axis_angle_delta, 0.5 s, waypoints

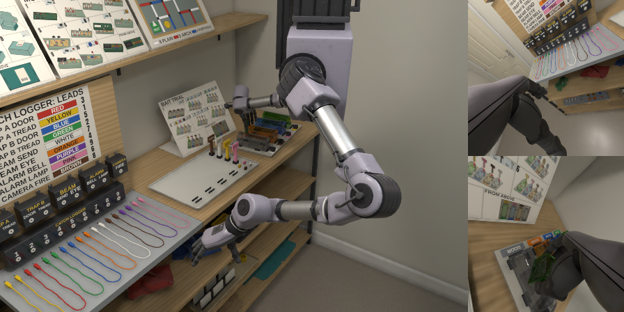R 324 -660 139, -19 4 -98, 12 -99 -6, 39, tips 14 19 124, 24 81 126, 5 65 123, -13 69 121, -33 69 109. L 245 378 204, 0 0 -100, -100 0 0, 96, tips 15 12 123, 26 -105 124, 5 -106 125, -16 -106 122, -40 -102 103. Base. Camera 9 1293 1060, 17 -86 -49, -98 -18 -2

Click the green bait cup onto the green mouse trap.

right position: 0.1 -0.1 0.1; gripper: 2.4; thumb: 0.5 2.2 -0.5; index: -0.2 -2.2 -0.4; middle: 0.0 0.0 0.0; ring: 0.0 0.0 0.0; little: 0.0 0.0 0.0
left position: 0.1 -0.1 0.0
base: 11.0 -6.1 -13.9
